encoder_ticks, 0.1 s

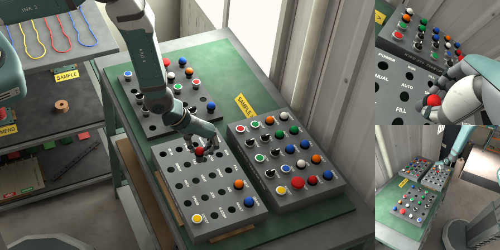R joints 35 64 105 -26 0, 512 -294 138, 0 0 -100, 82 -57 0, 21, tips 16 27 124, 21 63 125, 4 63 125. Torso joints 939. Camera -113 -1072 1276, 41 56 -72, 82 -58 2
2442,2776,3241,1755,2051,21,16,27,124,21,63,125,4,63,125,939

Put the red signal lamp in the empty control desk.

2497,2794,3174,1804,2048,7,16,37,122,21,58,124,5,58,124,939
